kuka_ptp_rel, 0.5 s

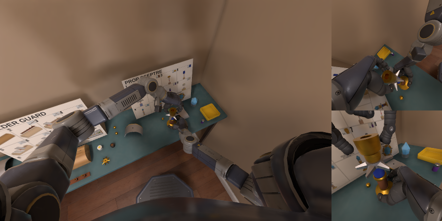R joints 90 18 -132 74 -55 -28 145, 475 -98 814, 46 55 -70, 78 -63 1, 29, tips 22 17 125, 18 77 125, 7 45 63, -10 42 56, -22 42 51. L joints 9 56 -77 65 78 -57 -42, 476 -94 962, 0 0 -100, -4 100 0, 46, tips 15 -16 124, 24 -77 125, 6 -77 126, -10 -40 61, -22 -40 54. Torso joints 726. Base. Camera 99 -8 1573, 53 -7 -84, -12 -99 0

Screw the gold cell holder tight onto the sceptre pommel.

R: GRIP(13.3)
L: PTP_REL {A1 -0.34, A2 -9.15, A3 0.43, A4 14.97, A5 -48.01, A6 -5.09, A7 68.22}
L: GRIP(46.1)
L: SET_ring({ring_x 0.1, ring_y 0.1, ring_z 2.8})
L: SET_little({little_x -0.6, little_y -0.5, little_z 0.9})
